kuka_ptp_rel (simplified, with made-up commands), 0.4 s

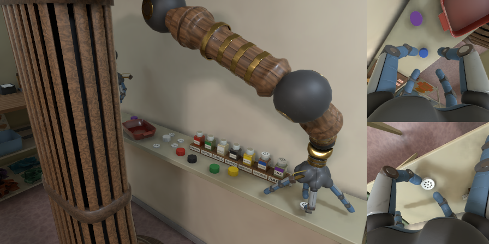R joints 99 71 -123 92 67 -60 -16, 400 -663 879, 0 1 -100, 94 35 0, 47, tips 0 -33 163, 146 0 158, 0 34 163, -146 0 157. L joints -75 -55 81 115 54 -97 100, 441 558 1036, 1 0 -100, 0 -100 0, 75, tips 0 47 179, 47 0 179, 0 -47 179, -47 0 179. Torso joints 576. Base. Camera -485 -783 1531, 71 59 -39, 64 -77 1

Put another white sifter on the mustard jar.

R: PTP_REL {A1 -0.54, A2 -1.61, A3 -0.52, A4 -2.37, A5 -0.65, A6 1.07, A7 -0.80}
R: GRIP(47.6)
